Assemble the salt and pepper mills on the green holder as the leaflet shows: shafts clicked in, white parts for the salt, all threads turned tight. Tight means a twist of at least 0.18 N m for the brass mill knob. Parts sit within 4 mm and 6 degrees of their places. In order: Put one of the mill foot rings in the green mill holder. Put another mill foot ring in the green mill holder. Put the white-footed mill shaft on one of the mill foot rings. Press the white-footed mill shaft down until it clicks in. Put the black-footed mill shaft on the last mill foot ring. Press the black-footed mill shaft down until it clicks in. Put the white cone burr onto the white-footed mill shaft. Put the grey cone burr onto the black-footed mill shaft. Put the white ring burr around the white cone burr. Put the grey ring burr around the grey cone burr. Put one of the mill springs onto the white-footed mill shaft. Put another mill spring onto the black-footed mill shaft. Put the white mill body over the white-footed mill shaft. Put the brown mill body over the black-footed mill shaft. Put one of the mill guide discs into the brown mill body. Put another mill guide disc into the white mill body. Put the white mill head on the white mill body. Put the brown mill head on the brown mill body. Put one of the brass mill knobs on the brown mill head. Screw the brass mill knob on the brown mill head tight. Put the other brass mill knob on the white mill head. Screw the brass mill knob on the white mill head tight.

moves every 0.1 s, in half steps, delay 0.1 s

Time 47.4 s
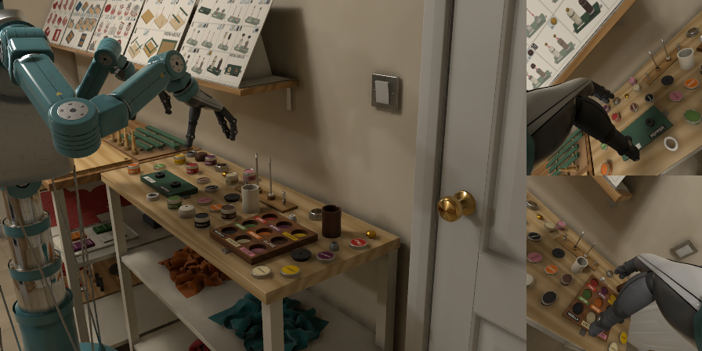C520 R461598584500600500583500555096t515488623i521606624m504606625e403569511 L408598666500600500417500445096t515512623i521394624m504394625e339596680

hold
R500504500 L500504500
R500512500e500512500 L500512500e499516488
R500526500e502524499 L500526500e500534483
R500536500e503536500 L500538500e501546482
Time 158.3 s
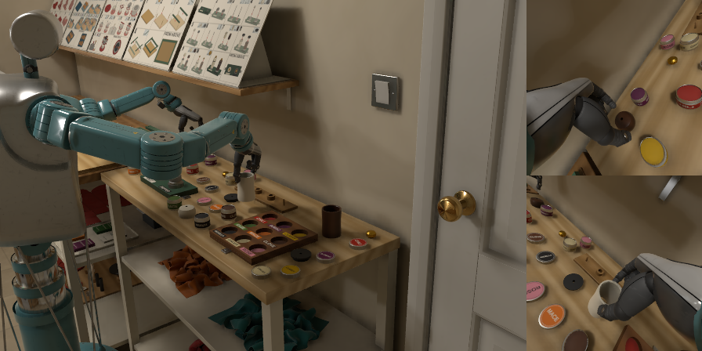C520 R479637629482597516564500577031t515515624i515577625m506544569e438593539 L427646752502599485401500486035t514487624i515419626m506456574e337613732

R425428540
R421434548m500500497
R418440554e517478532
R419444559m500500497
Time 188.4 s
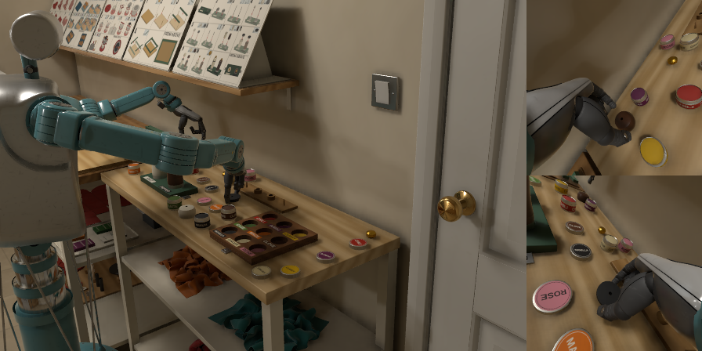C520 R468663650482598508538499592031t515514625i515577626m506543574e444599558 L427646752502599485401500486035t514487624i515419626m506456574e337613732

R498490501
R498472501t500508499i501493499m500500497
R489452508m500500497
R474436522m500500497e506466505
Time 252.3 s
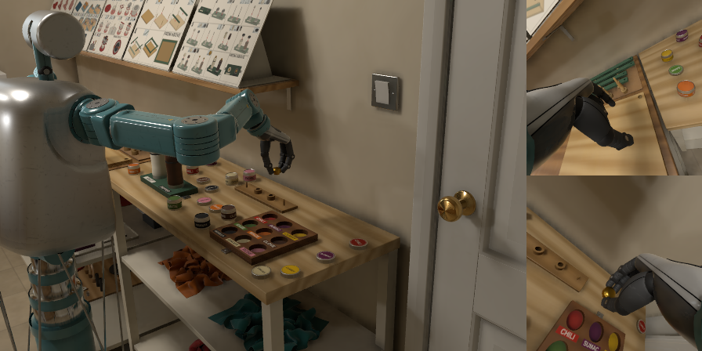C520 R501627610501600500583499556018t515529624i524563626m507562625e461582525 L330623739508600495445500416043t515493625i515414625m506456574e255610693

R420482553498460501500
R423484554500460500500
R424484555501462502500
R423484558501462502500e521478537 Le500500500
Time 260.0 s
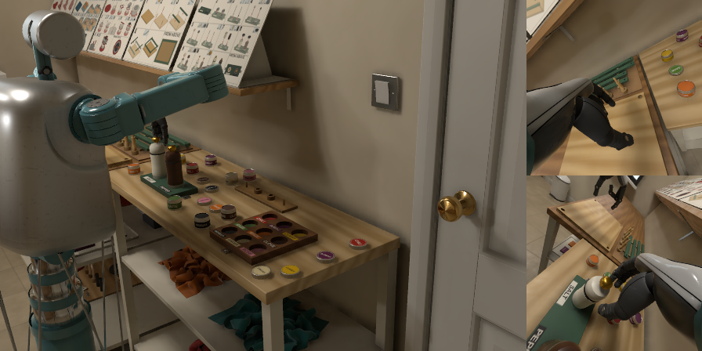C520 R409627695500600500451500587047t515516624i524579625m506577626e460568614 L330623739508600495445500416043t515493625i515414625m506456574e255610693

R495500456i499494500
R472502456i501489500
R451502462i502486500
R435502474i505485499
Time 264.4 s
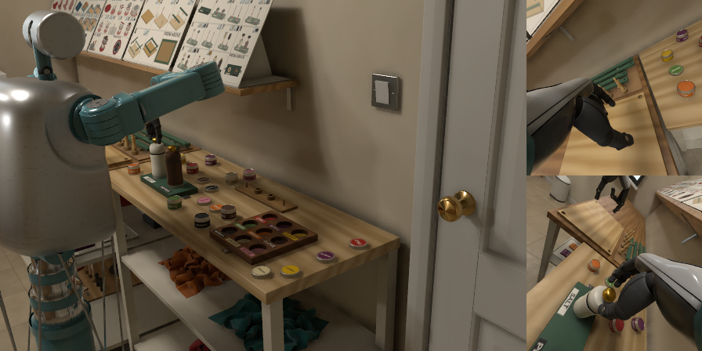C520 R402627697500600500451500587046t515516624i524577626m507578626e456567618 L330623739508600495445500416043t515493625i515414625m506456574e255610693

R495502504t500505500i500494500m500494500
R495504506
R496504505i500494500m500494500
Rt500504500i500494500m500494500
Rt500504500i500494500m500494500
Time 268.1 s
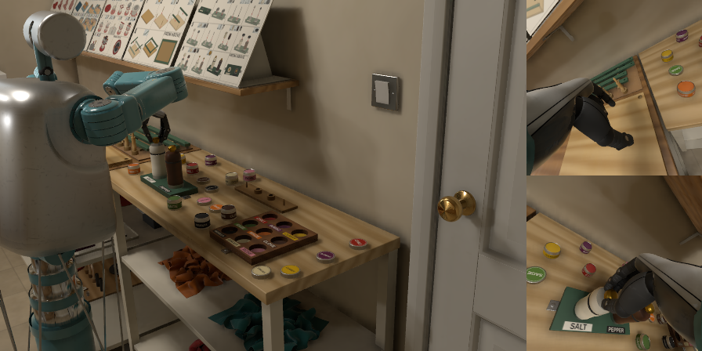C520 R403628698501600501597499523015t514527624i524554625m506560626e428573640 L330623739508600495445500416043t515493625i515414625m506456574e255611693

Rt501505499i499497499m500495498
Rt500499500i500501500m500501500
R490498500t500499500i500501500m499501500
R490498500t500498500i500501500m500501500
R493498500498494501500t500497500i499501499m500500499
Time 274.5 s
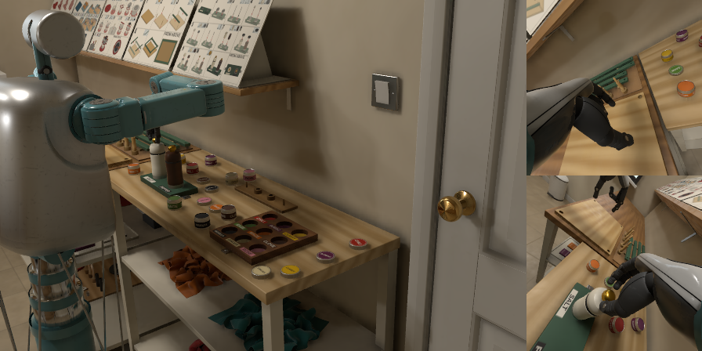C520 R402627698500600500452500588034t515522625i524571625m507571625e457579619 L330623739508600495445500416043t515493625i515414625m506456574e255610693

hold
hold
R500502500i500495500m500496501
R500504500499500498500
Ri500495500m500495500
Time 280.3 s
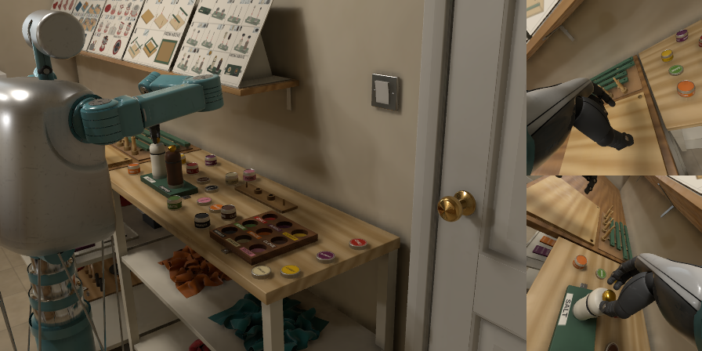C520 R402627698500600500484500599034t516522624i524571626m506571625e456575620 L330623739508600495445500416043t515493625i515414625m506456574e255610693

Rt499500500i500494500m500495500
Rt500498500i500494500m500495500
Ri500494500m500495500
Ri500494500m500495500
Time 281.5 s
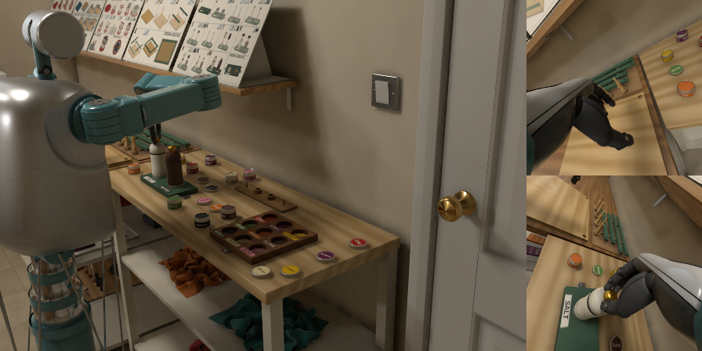C520 R402628698500600500501500600017t514524624i524554625m506559625e455575622 L330623739508600495445500416043t515493625i515414625m506456574e255610693

R500500500500546500500t503524493i497489496m499487494e478488521
R500500500500546500500t503521494m500488495
R499500498500546500500t503519495i498491497
R500500497500544500500t502516496i499492497m500488495
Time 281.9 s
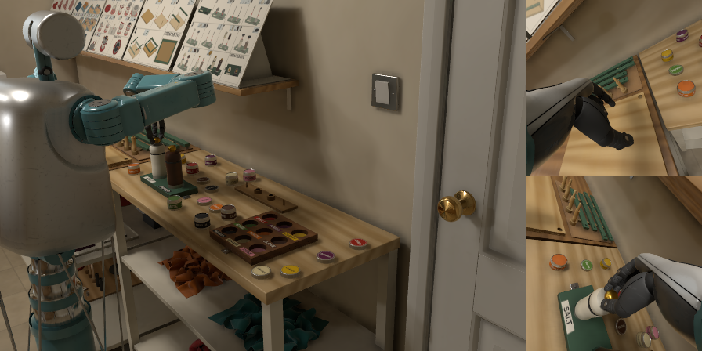C520 R402628698500600500534500594015t515526624i523553625m506559625e450574626 L330624739508600495445500416043t515493625i515414625m506456574e255611693

R500500497500542500500t502518495m499487494
R499500498500538500500t502521494i497490496m499485493
R498500497499532498500t502522494
R498500497497526500500
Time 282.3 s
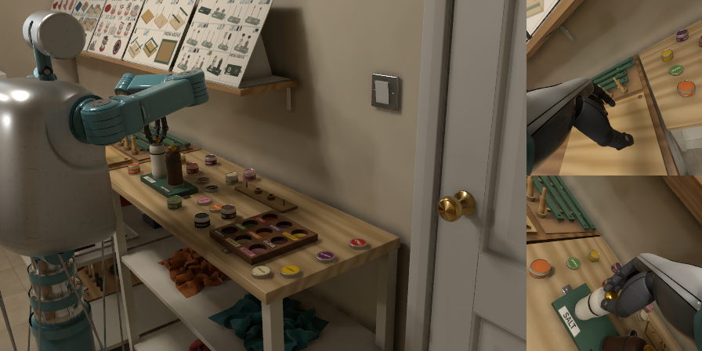C520 R402628698500600501560499580015t515526624i524552625m506559626e445574631 L330623739508600495445500416043t515493625i515414625m506456574e255611693

R498500497498516501500
hold
hold
R496502498500514500500
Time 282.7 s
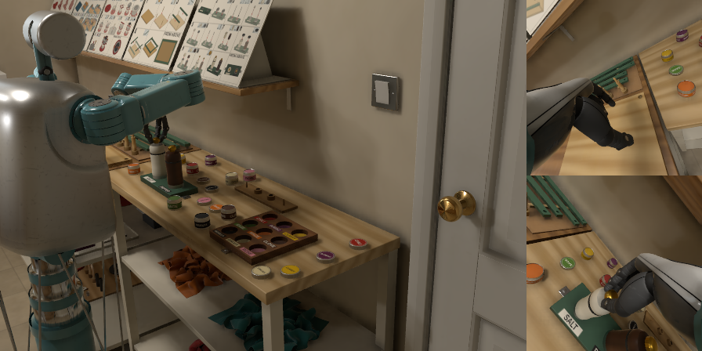C520 R402628698500600500568500573015t515527624i523553625m506559626e442574633 L330623739508600495445500416043t515493625i515414625m506456574e255611693

R498502497500528500500e476498515
R498500497498536501500
R495500496498536501500
R495502496498536501500
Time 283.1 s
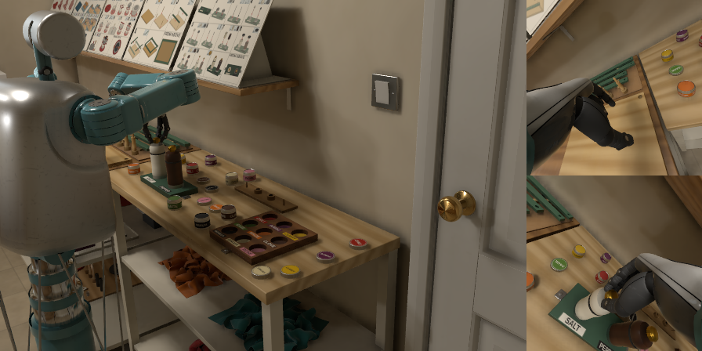C520 R403628698500600500581499558014t515527624i523553625m506560626e438574635 L330624739508600495445500416043t515493625i515414625m506456574e255611693

R495502496498536501500
R495502496498534501500
R493502498498532501500m499483492
R492500496498526501500
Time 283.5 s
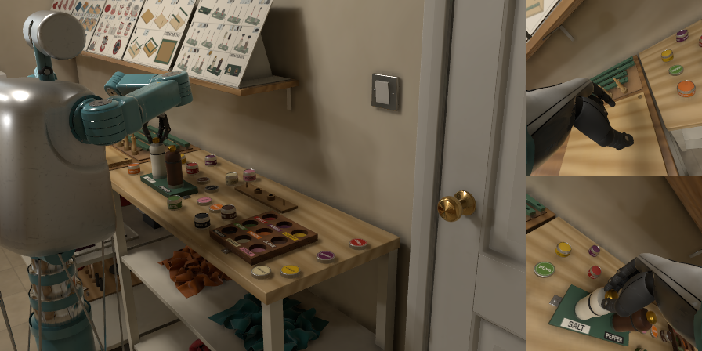C520 R403628698501600500594499535014t515527624i523553625m506560626e432575638 L330623739508600495445500416043t515493625i515414625m506456574e255611693

R492500496500520503500e482500509
R493502498500512503500e488494504
hold
hold
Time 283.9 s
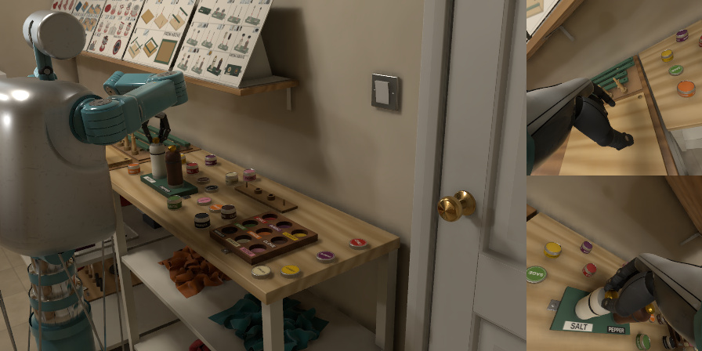C520 R403628698501600500597499523014t514527624i523553625m507560626e429575640 L330623739508600495445500416043t515493625i515414625m506456574e255610693

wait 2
R490500497t501510497i499495498m499491496
Rt500499500i500499500m500499500
Ri500501500m500501500
R493500498t500498500i499501499
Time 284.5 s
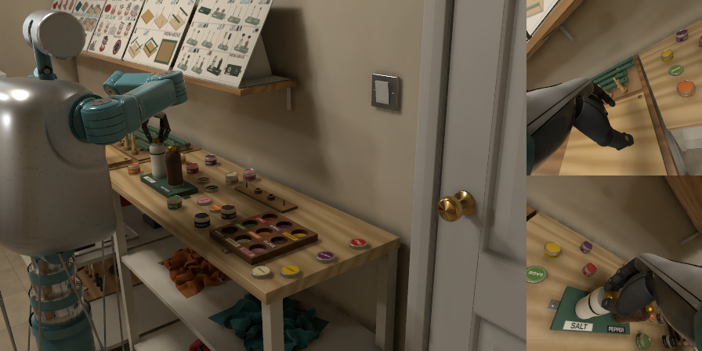C520 R403628698501600500597499522016t514527624i524555626m507562627e428575640 L330624739508600495445500416043t515493625i515414625m506456574e255610693

R494498499t500497500i499501499m500500499
R494496499498494501500t500497500i499501499m500500499
R496496501498464501500t500493500i500511499m500508498
R497498500500432500500i500516499m499509498
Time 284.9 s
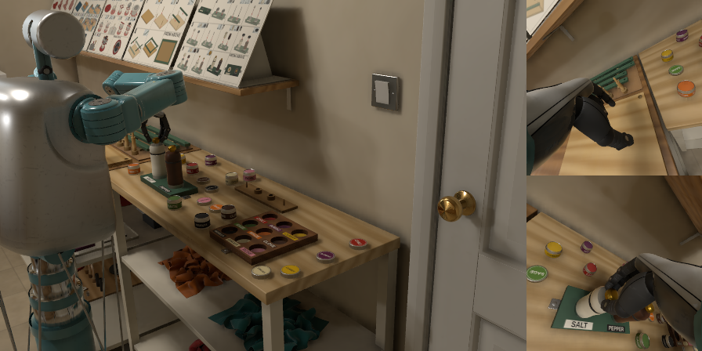C520 R402627698500600500597500524023t514524624i524559626m507566627e428575640 L330623739508600495445500416043t515493625i515414625m506456574e255610693

R499500498500416500500t501497501i500515499m499508498
R500500500498412501500t501501500i500506500m499502499
R500500500500412503500t501503500i500499500m500498500e568494454
R500500500500414503500
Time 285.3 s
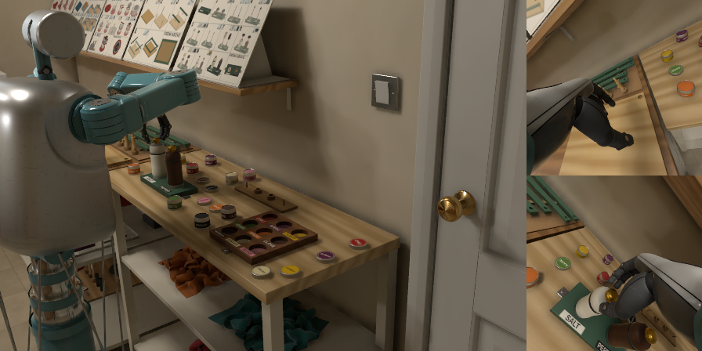C520 R402627698501600500570500571039t515520624i524574625m506574625e440573633 L330623739509600495445500416043t515493625i515414625m506456574e255610693

R502500499500414500500
R500500500500414500500
R500500500500414500500
R501500502500420503500e530512470
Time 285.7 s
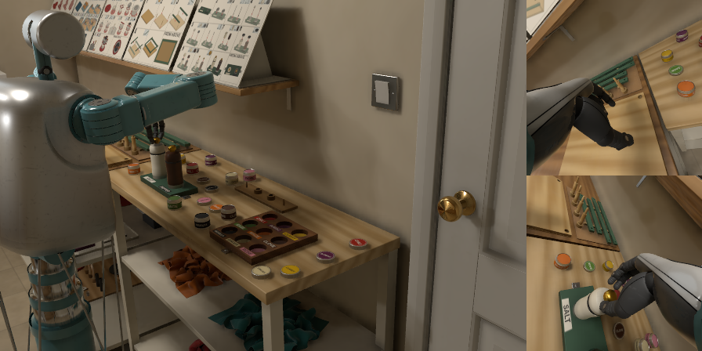C520 R402627698501600500514500599034t515522624i524572625m506572625e453575624 L330623739509600495445500416043t515493625i515414625m506456574e255610693

R501498502501448502500
hold
R500500500500496500500
hold
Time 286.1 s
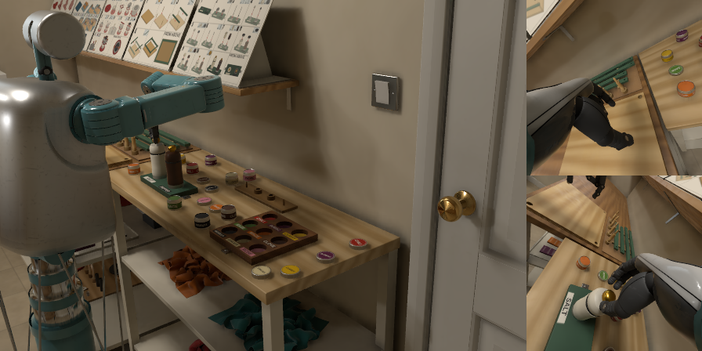C520 R402627698500600500476500597035t515522624i524571625m506572625e457576620 L330623739508600495445500416043t515493625i515414625m506456574e255611693

hold
hold
R500502500t500499500i500496500m500495500
R500504500
Rm500495500
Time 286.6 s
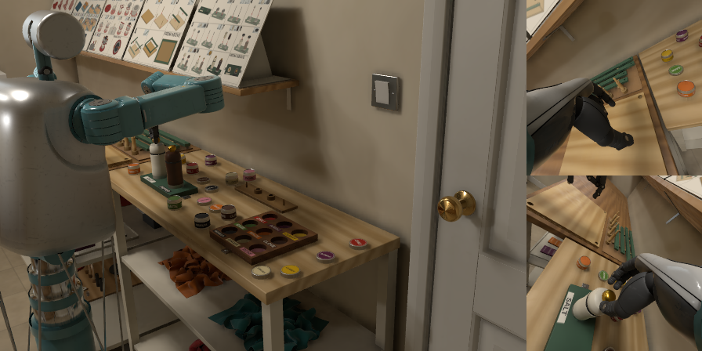C520 R402627698500600500476500597034t515522624i524571625m506571625e457576620 L330623739508600495445500416043t515493625i515414625m506456574e255610693

Ri500497500m500495500
Ri500497500m500495500
Ri500497500m500495500
Ri500497500m500495500
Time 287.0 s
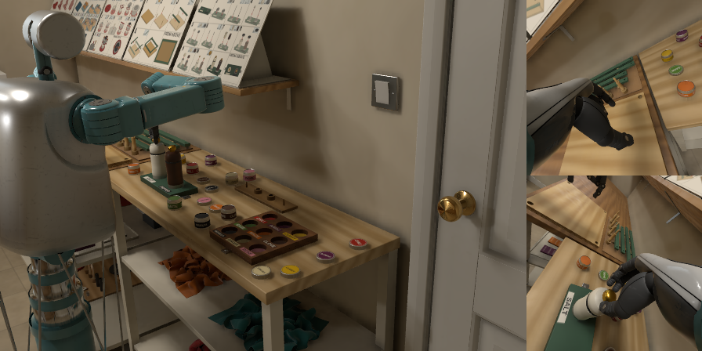C520 R402627698500600500476500597029t515521624i524566625m506564625e457577620 L330623739508600495445500416043t515493625i515414625m506456574e255610693

Ri500497500m500495500
R500502500i500497500m500495500
R500504500500504500500i500496500m500499500
R500504500500518500500
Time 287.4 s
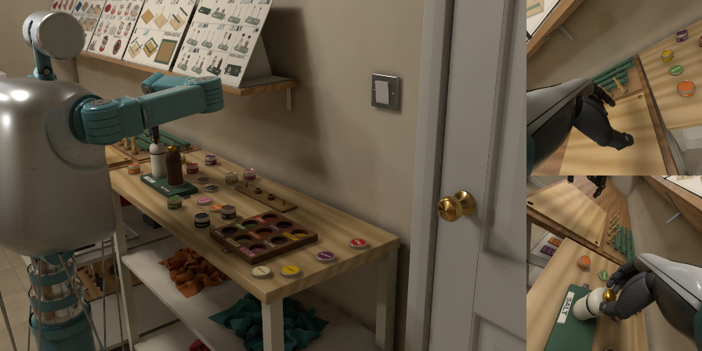C520 R402627698500600500476500597025t515521624i524562625m507559626e457577620 L330623739508600495445500416043t515493625i515414625m506456574e255610693

R499502498500532500500i500496500
R499500498500540500500i500496500
R500500500500542500500i500496500
R500500500500542500500i500496500m500500499e480488520
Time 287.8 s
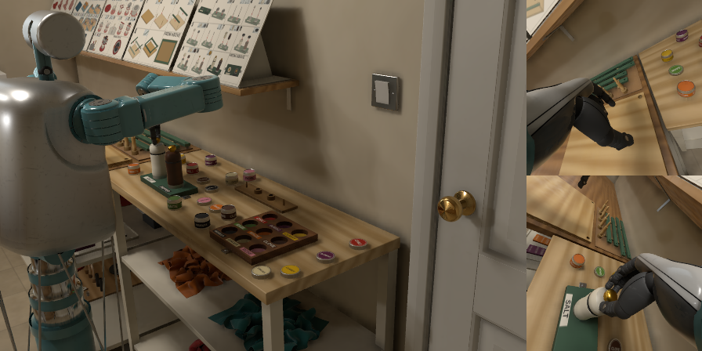C520 R402628698500600500495500600023t515521624i524558625m507560626e455576621 L330623739508600495445500416043t515493625i515414625m506456574e255610693

R500500500500542500500i500496500
R502500499499542498500t500506500i500499500m500497499
R502500499500542500500t501515498i499496498m499492498
R502500499500542500500t502522494i498492496m499488495
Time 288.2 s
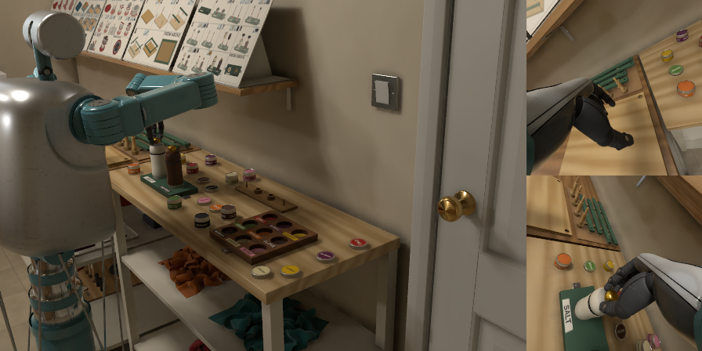C520 R402628698500600500526500597021t515522624i524555626m507561625e451574626 L330623739508600495445500416043t515493625i515414625m506456574e255611693

R500500497500542500500t502522494i497490496m499487494
R499500498499538498500t501519495i498491497m499486494
R499500498499534498500t500520494i498490496m499485493e473494521
R499500498500530500500t500521493i498489496m499484493
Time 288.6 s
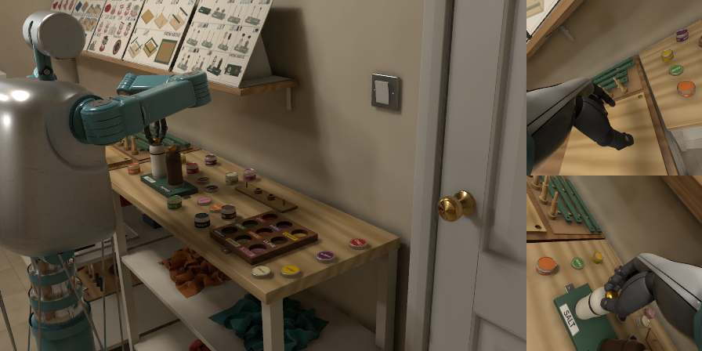C520 R402628698500600500553500585015t516527624i523554625m506560626e446574630 L330623739508600495445500416043t515493625i515414625m506456574e255611693

R499500498500524500500i497490496
R499500498500514500500
hold
hold
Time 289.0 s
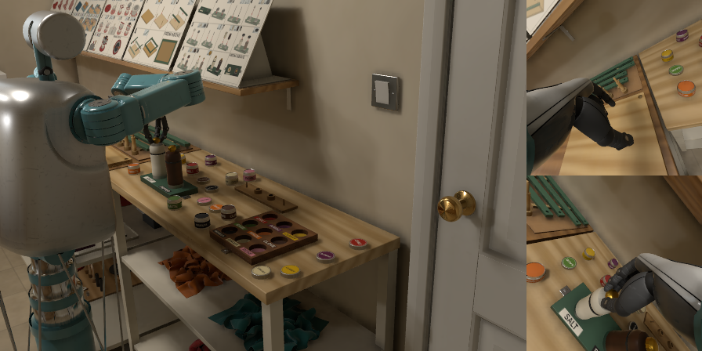C520 R402628698500600500567499574014t516528624i523553625m505560626e442574633 L330623739508600495445500416043t515493625i515414625m506456574e255611693

Rt500515495i499493497m500487494
R498498497t500505499i500498499m500496498
Rt500499500i500501500m500501500
R499498498t500499500i499501500m500501500
R499496498t500498500i499501500m500501500
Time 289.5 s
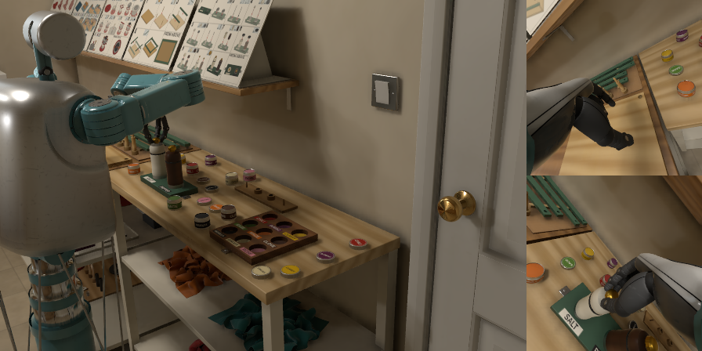C520 R402628698500600500568499574017t516527624i524555625m505562627e442574633 L330623739508600495445500416043t515493625i515414625m506456574e255611693

R499494498498494501500t500498500i499501500m500501500
R499494498498466501500t500495500i500506499m500506499
R500498500500434500500t500493500i501517499m500510498e548494461
R502500499500416500500t499496500i500518499
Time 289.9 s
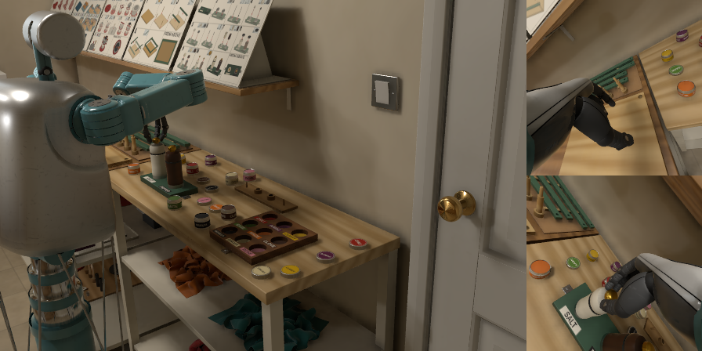C520 R402627698500600500554500584025t516523624i523559625m506567626e444574631 L330623739509600495445500416043t515493625i515414625m506456574e255611693

R500500500500414500500t499500500i500510500m501504499
R498500501501414502500i500501500m501500500
R500500500500414503500i500498501
R502500499500414500500
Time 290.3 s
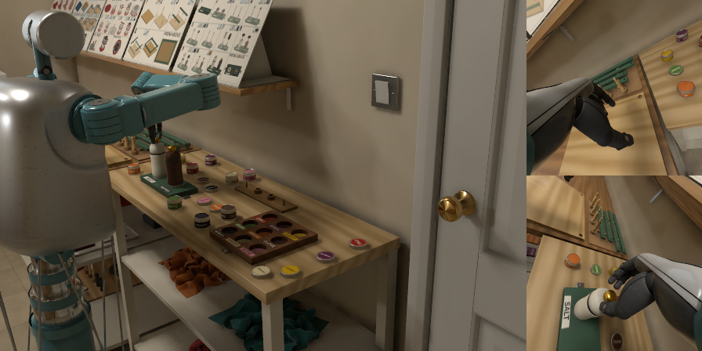C520 R402627698500600500495500600036t515521624i524572625m506572625e454575623 L330624739509600495445500416043t515493625i515414625m506456574e255610693

R501500502500420500500m500499500
R501500502501448502500
Re502500499
hold
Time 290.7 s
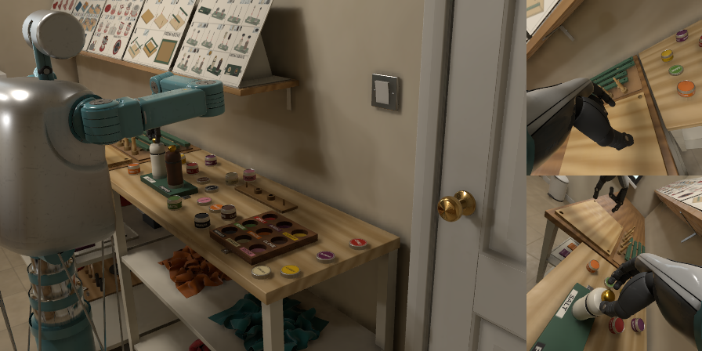C520 R402627698499600500451500587035t515522624i524572626m506571625e457579619 L330623739508600495445500416043t515493625i515414625m506456574e255610693

Rt500501501
hold
Rt500499500i500494500m500496500
R500504500
Ri500494500m500495501
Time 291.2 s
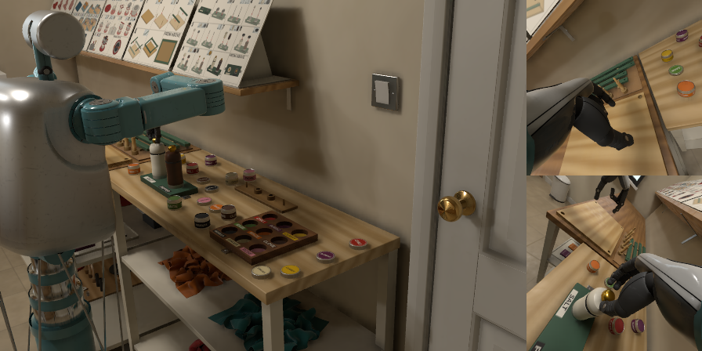C520 R402627698500600500451500587033t515521625i524569626m506569625e457578619 L330623739508600495445500416043t515493625i515414625m506456574e255610693

Ri500494500m500495500
Ri500494500m500495500
Ri500494500m500494500
Ri500494500m500495500
